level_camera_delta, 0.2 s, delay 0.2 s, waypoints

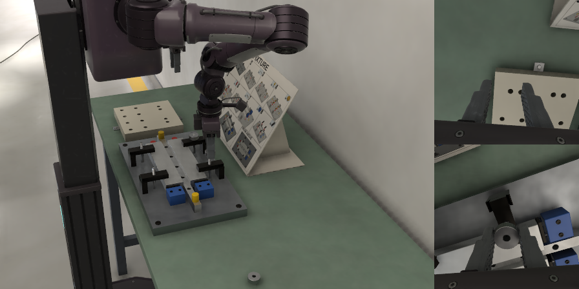R -19 846 1411, 0 100 0, 9 0 -100, 29. L -146 796 1905, 1 100 0, 33 0 -94, 36. Base. Camera 963, 0 50 86, 100 0 0

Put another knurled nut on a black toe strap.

R498510500501501500471 L500500499501501500500 B500500500
